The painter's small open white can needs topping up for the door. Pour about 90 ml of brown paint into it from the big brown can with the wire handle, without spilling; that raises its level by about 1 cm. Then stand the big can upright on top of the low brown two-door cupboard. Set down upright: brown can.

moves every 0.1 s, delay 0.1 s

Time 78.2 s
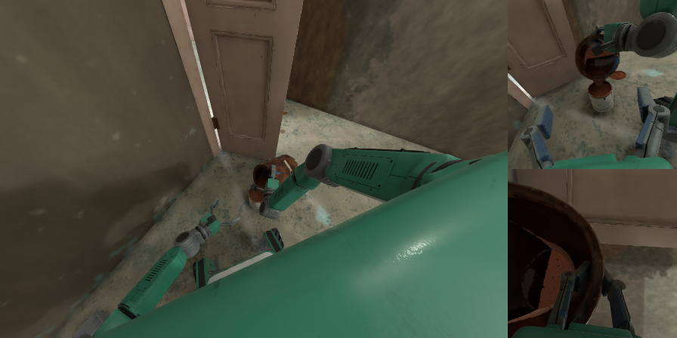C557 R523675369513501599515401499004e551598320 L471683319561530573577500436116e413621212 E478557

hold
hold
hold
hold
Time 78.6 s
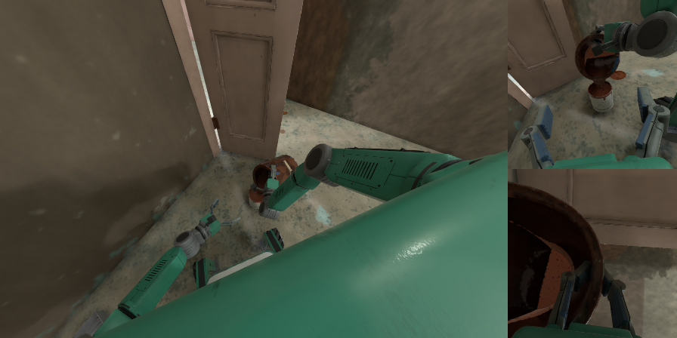C557 R523675368513501599515401499004e551598320 L471683319561530573577500436116e413621212 E478557

hold
hold
hold
hold
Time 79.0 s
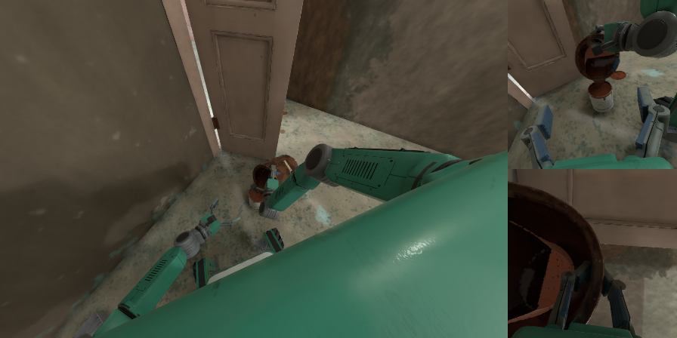C557 R523675368513501599515401499004e551598320 L471683319561530573577500436116e413621212 E478557

hold
hold
hold
hold
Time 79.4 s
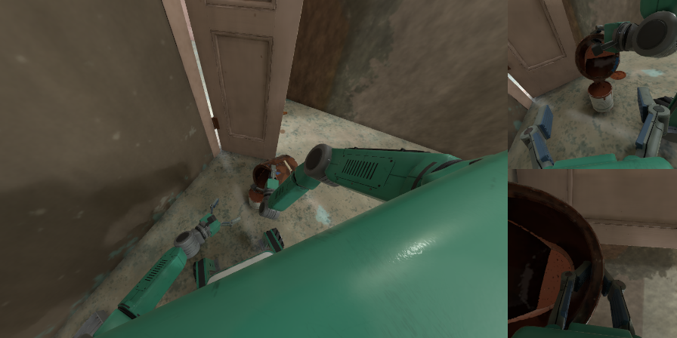C557 R523675368513501599515401499004e551598320 L471683319561530573577500436116e413621212 E478557

R503496503502501500500
R507497506501502503500
R511499510499503507500
R513500513497504509500
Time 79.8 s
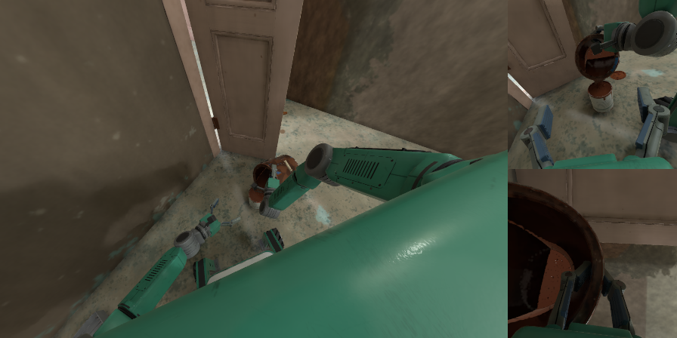C557 R524676370514502599519402500004e552598320 L471683319561530573577500436116e413621212 E478557

R515499514495503510500
R515497513493500510500
R512495510492498509500
R511494508492497508500
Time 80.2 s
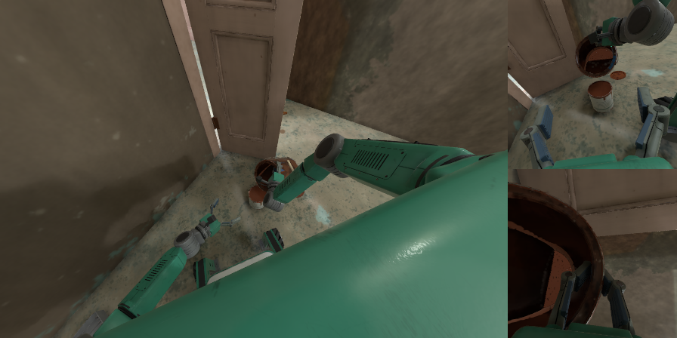C557 R530678375516517597536407510004e560593326 L471683319561530573577500436116e413621212 E478557

R509493507491496509500
R509491506491496510500
R508490505491497511500
R508489505491498512500
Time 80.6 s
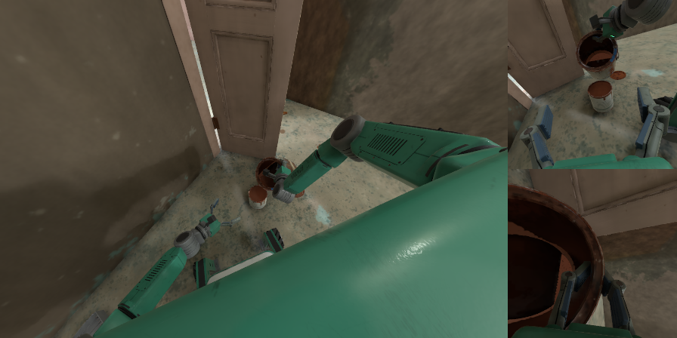C557 R535677379507534594549417526004e571583333 L471683319561530573577500436116e413621212 E478557

R508488506492498512500
R508488505492498512500
R507488504491498512500
R506487502491498514500
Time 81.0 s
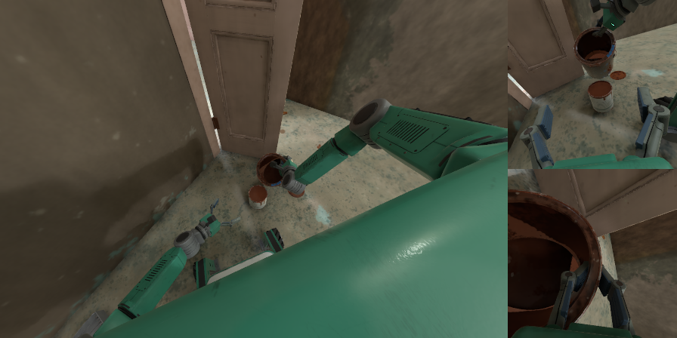C557 R538674382496547588562432539004e582575337 L471683319561530573577500436116e413621212 E478557

R506483500492499514500
R504480495491499514500
R502474492490500514500
R501471489491501514500
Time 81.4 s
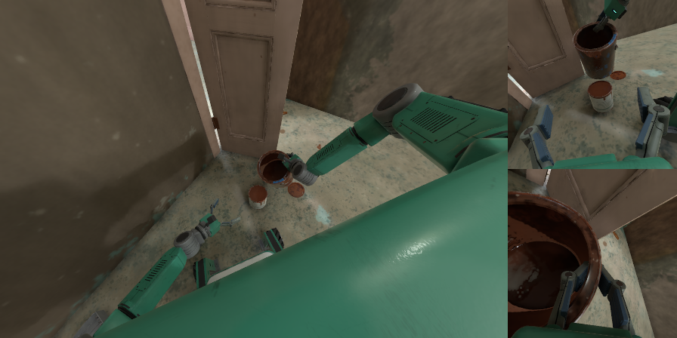C557 R541670381484558580572452550004e594566339 L471683319561530573577500436116e412621212 E478557

R500470487491501514500
R500471487491501513500
R500476489493501511500
R499482492495500508500
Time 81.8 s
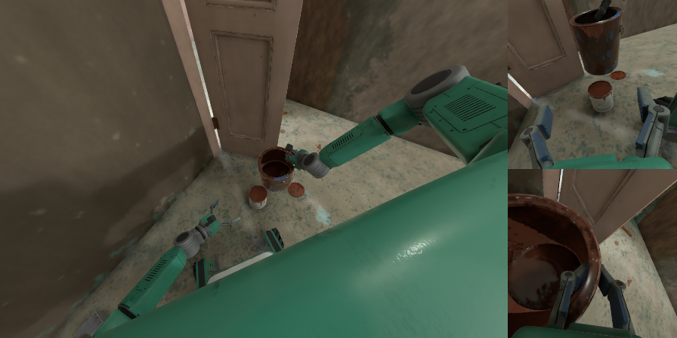C557 R542659377474565571579472554005e606556337 L471683319561530573577500436116e412621212 E478557

R499489495497500506500
hold
R499495498
hold
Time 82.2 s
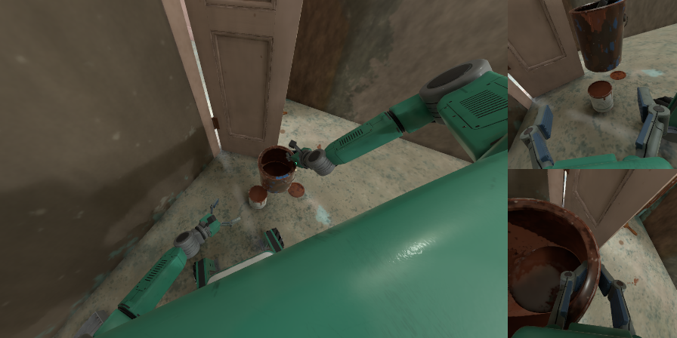C557 R541656375471566569581479555006e610553336 L471683319561530573577500436116e412621212 E478557

hold
hold
hold
hold
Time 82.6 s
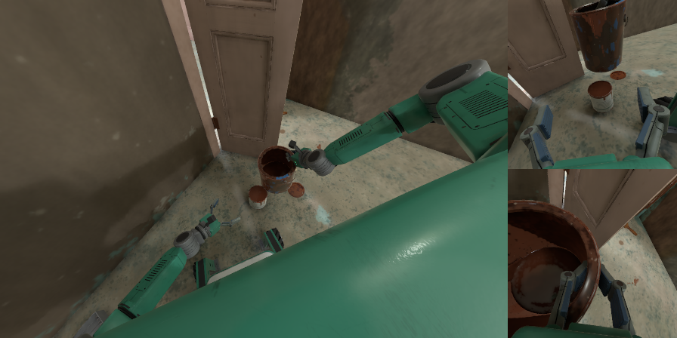C557 R541656375471566569581479555006e609553336 L471683319561530573577500436116e412621212 E478557

hold
hold
hold
hold
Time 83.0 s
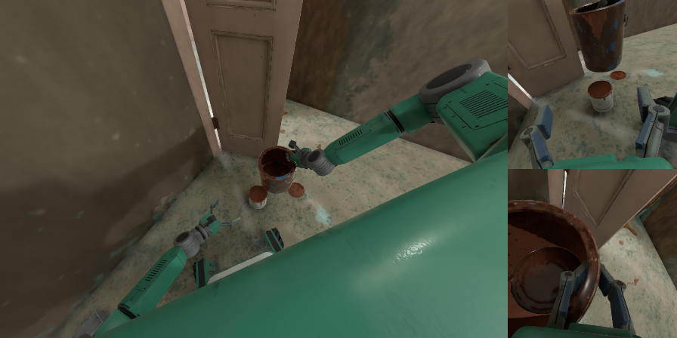C557 R541656375471566569581479555006e609553336 L471683319561530573577500436116e412621212 E478557

hold
hold
hold
hold
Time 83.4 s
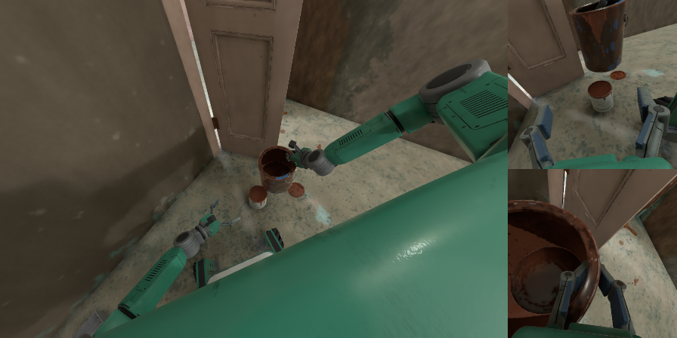C557 R541656375471566569581479555006e609553336 L471683319561530573577500436116e412621212 E478557

hold
hold
hold
hold
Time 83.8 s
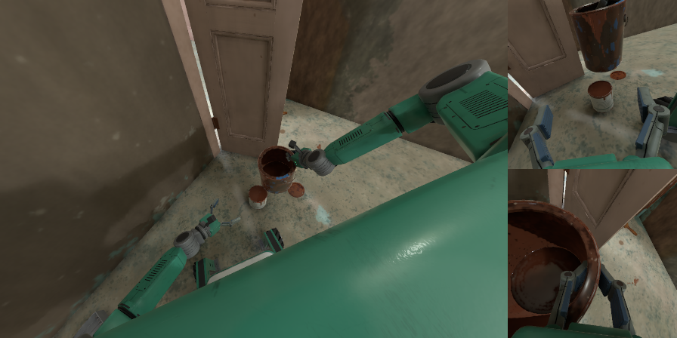C557 R541656375471566569581479555006e609553336 L471683319561530573577500436116e412621212 E478557

hold
hold
hold
hold
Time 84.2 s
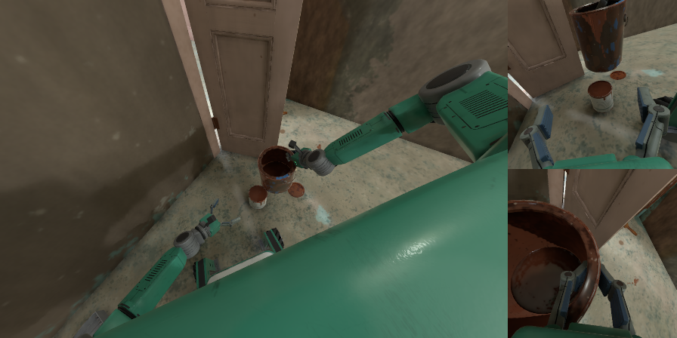C557 R541656375471566569581479555006e609553336 L471683319561530573577500436116e412621212 E478557

hold
hold
hold
hold
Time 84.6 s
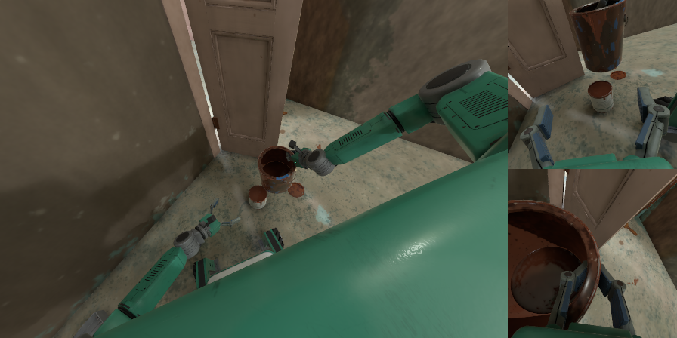C557 R541656375471566569581479555006e609553336 L471683319561530573577500436116e412621212 E478557

hold
B500500498
B500500492
B500499484
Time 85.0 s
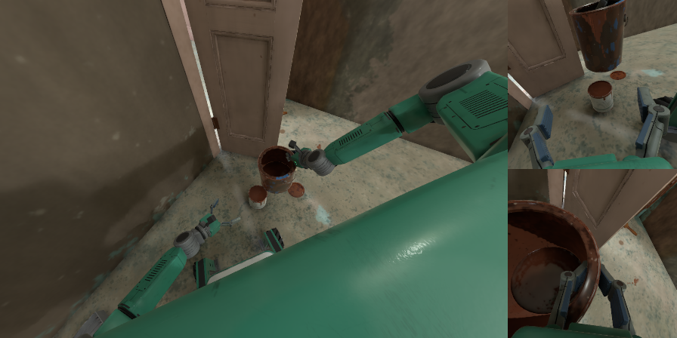C557 R541656375471566569581479555006e609553336 L471683319561530573577500436116e412621212 E478557

B500498475
B501498467
B501498459
R500494498498500504500 B500498452
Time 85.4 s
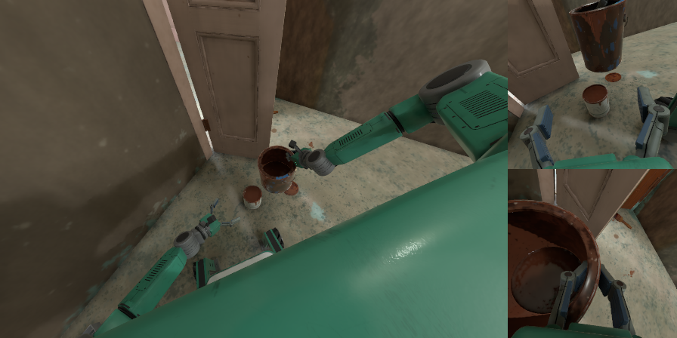C557 R541656375471566569581479555006e609553336 L471683319561530573577500436116e412621212 E478557

R500494498497500505500 B500498446
B501497440
R499494499498500503500 B501497434
R500494499 B500496429
